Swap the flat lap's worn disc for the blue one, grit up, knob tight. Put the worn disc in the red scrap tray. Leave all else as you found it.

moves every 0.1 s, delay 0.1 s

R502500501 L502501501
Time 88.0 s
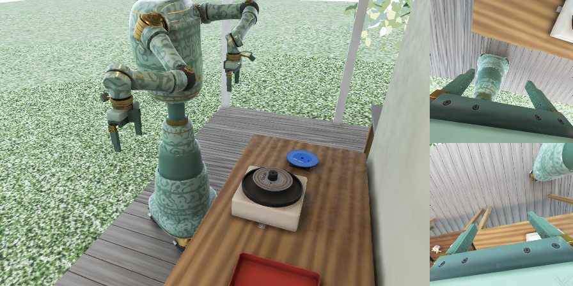C530 R428626473501600499536500593110e473590530 L523625604500600501465501406110e548548670

B501498500
B502493500
R501501500 L501502500 B504486499
B506478499
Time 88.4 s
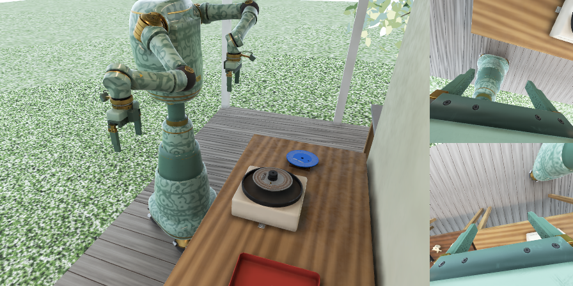C530 R428625470501600499536501593110e473590527 L523625602500600500465501406110e547547666

B508472499
B510466499
B512460498
B513456498
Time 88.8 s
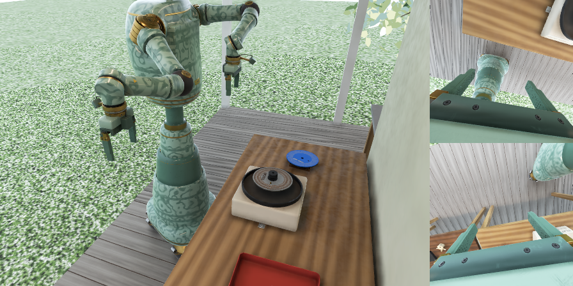C530 R427625456500600499536501593110e470590511 L523625587500600500465500406110e546547650

B514453498
B515449498
B515447498
B515445498
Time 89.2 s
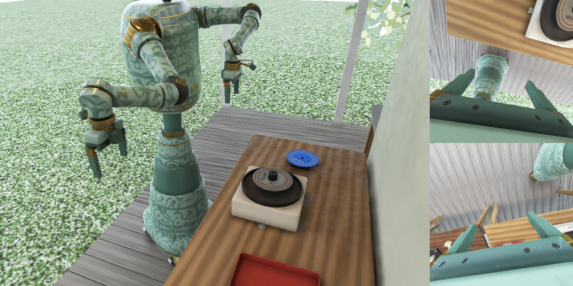C530 R422626432501600500537500593110e467590488 L519625562501600501464501407110e544547626

B516445498
B516447498
B515448497
B514451497
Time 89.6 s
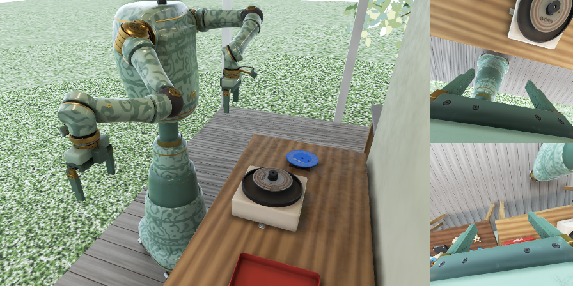C530 R420626408501600499538500593110e463590464 L517625538500600501464501407110e541547601

B513455498
B512459499
B510464499
B509470499
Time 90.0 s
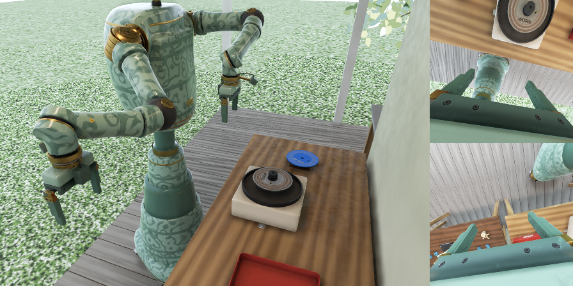C530 R417626389501600499538500593110e461590445 L515625518500600501463501407110e540547582

B507477499
B505483499
B503491499
hold
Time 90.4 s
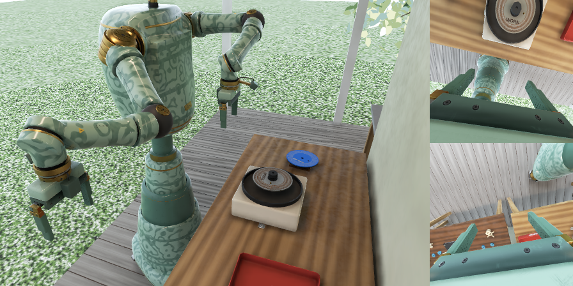C530 R416626381501600500538500592110e460590437 L514625510500600501463501407110e539547574

hold
R502499501497498502460 L508501509
R505499499494495504460 L518501515
R509499497491492507460 L530501523
